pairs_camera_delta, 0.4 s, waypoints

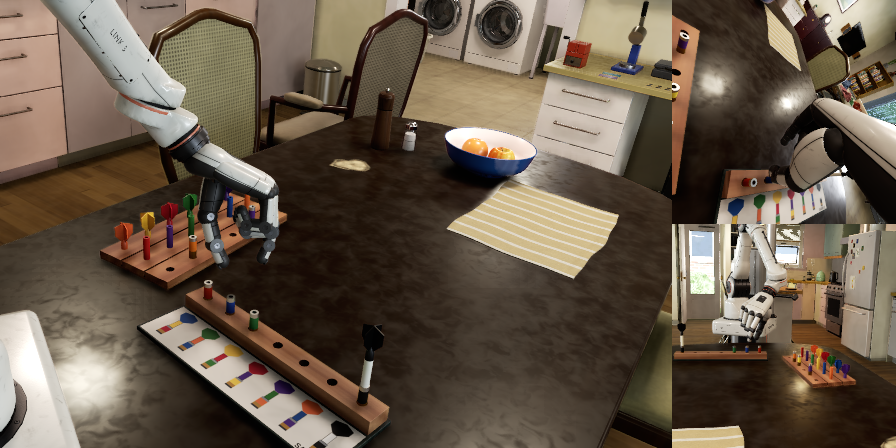R -153 50 1080, 0 97 23, 93 -8 36, 26, tips 21 33 177, 21 100 178, 9 61 105, -14 57 94, -30 56 85. Camera 659, 11 -89 -45

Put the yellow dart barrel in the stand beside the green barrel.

position x=-58 y=-76 z=+132 rotation rx=+0.1 ry=-0.2 rz=+0.4 grip=+1 thumb thumb_x=+0 thumb_y=+0 thumb_z=+0 index index_x=+0 index_y=-1 index_z=+0 middle middle_x=+0 middle_y=+0 middle_z=+1 ring ring_x=+0 ring_y=+0 ring_z=+0 little little_x=+1 little_y=+0 little_z=+0
